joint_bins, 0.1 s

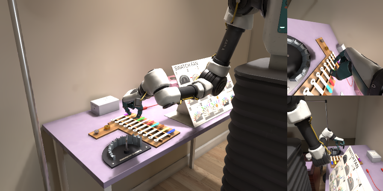R joints -2 17 101 -32 -99 61, 321 -453 106, -28 -23 -93, 32 -94 13, 14, tips 15 26 124, 15 67 125, 6 44 75, -10 40 66, -22 39 60. Torso joints 444. Base. Camera 882 229 508, -63 -70 -34, -74 67 -1

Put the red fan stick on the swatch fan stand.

123 130 130 132 126 136 28 128 132 128 128 125 128 128 128 128 128 128 128 128 128 128 128 128 128 128
